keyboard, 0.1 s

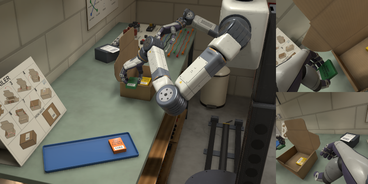R 166 681 1903, -20 64 -75, -98 -14 15, 52, tips 15 14 124, 21 80 125, 4 80 126, -12 81 121, -27 83 109. L -19 736 1497, 0 100 0, 95 -1 -31, 45, tips 15 -15 124, 21 -75 125, 4 -75 126, -12 -71 121, -27 -71 109. Base. Camera 1704, 1 47 88, 100 -1 0

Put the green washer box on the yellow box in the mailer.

L> d8 w26 x15
